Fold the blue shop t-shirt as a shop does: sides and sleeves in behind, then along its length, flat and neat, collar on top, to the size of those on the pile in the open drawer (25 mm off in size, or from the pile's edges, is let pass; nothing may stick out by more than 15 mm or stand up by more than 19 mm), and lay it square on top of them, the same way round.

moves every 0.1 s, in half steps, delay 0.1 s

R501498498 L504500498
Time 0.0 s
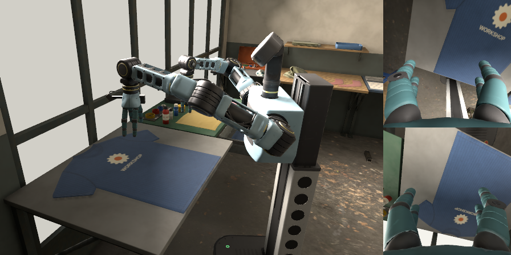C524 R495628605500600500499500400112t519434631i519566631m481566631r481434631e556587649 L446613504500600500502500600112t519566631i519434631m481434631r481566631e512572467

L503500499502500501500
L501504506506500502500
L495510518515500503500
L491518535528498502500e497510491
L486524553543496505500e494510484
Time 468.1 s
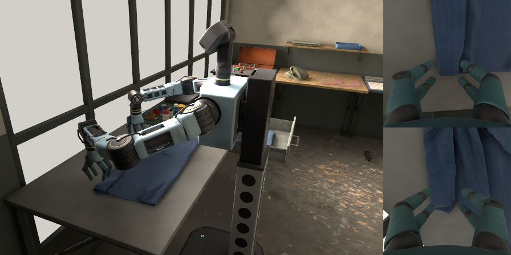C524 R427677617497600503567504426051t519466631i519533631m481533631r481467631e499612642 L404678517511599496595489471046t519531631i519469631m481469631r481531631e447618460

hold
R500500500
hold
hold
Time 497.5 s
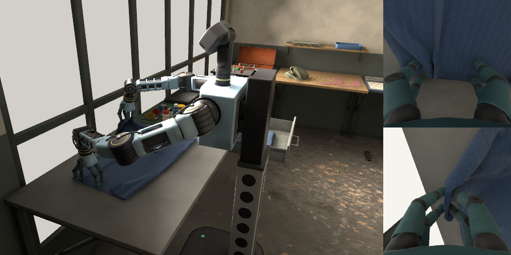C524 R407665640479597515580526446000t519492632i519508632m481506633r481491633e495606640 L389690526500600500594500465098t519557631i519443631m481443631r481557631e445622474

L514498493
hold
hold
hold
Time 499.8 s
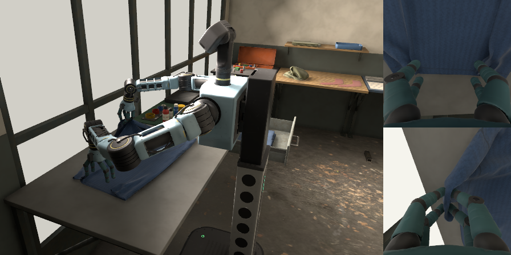C524 R407665640479597515580526446000t519492632i519508632m481506633r481491633e495606640 L405680521501600500589499455098t519557631i519443631m481443631r481557631e449619458

L558504482498508496500
L556506485498508496500
L552508487499508497500
L545510487
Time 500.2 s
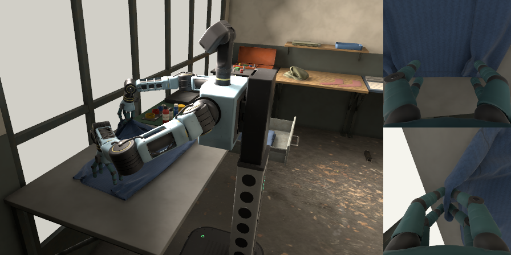C524 R407665640479597515580526446000t519492632i519508632m481506633r481491633e495606640 L414681519502600498587497452098t519557631i519443631m481443631r481557631e451619453

L537510489
L527512492
L521516495
L513522495
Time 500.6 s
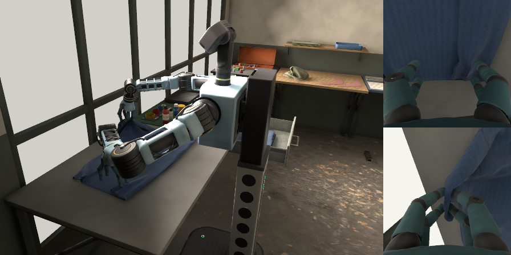C524 R407665640479597515580526446000t519492632i519508632m481506633r481491633e495606639 L419683517503600498586497450098t519557631i519443631m481443631r481557631e453619450

L511526495
L508526496
L507524497
L506516499
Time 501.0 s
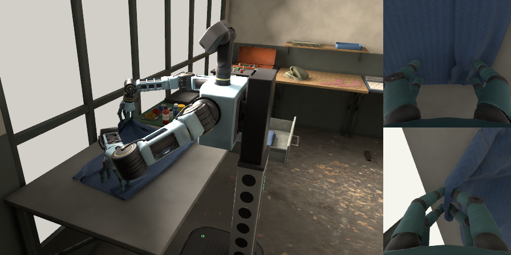C524 R407665640479597515580526446000t519492632i519508632m481506633r481491633e495606639 L421687516503600498586497450098t519557631i519443631m481443631r481557631e454621450

L504510501
hold
hold
hold
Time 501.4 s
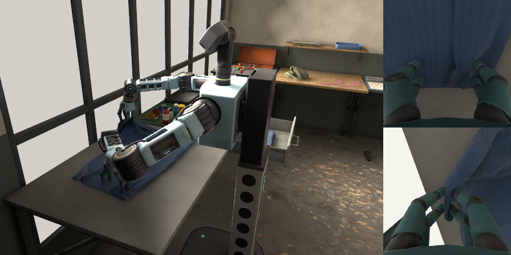C524 R407665640479597515580526446000t519492632i519508632m481506633r481491633e495606639 L421689516503600498586497450098t519557631i519443631m481443631r481557631e454621450

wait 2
L500500500
L500502500
L503504499
L503504499
L503504499
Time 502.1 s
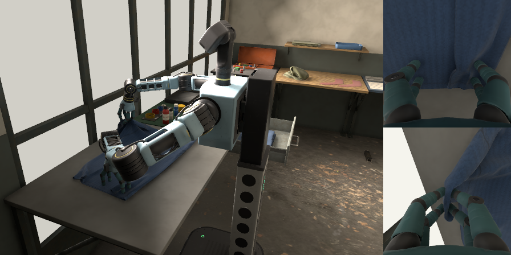C524 R407665640479597515580526446000t519492632i519508632m481506633r481491633e495606639 L421689516503600498586497450098t519557631i519443631m481443631r481557631e454621450

hold
L503504499
hold
hold
hold
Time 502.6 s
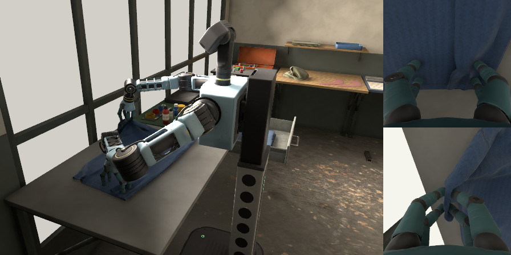C524 R407665640479597515580526446000t519492632i519508632m481506633r481491633e495606639 L421690516503600499587497450098t519557631i519443631m481443631r481557631e454621450

L503502499
L507502497
L513502495498498499500
L519502493t499500500
L522502493498496499500
L524502492498494499500i500502501m500502501
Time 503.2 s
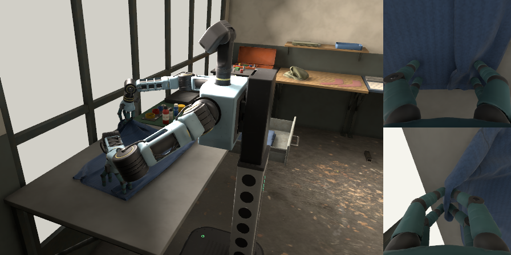C524 R407665640479597515580526446000t519492632i519508632m481506633r481491633e495606639 L423690516502600498587497451099t518557631i519442631m481442631r481557631e455621449

L526502491499494497500
L529502489499494497500i500503501
L531502487499494497500
L532502488498492499500t501501500i500504501m500503500
